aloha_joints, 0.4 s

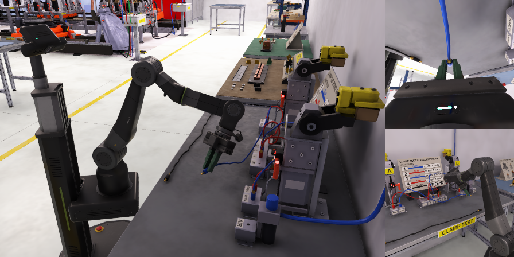R joints 22 35 70 -27 96 -52, 444 -325 937, -46 -30 -83, 54 -84 1, 15. Torso joints 271. Base. Camera 249 -1300 1548, 13 90 -42, 99 -14 -1
[0.381, 0.604, 1.218, -0.472, 1.669, -0.909, 0.13, 0.271, 0.000, 0.000, 0.000]

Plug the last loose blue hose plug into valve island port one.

[0.324, 0.567, 1.021, -0.221, 1.756, -0.829, 0.00, 0.271, 0.000, 0.000, 0.000]
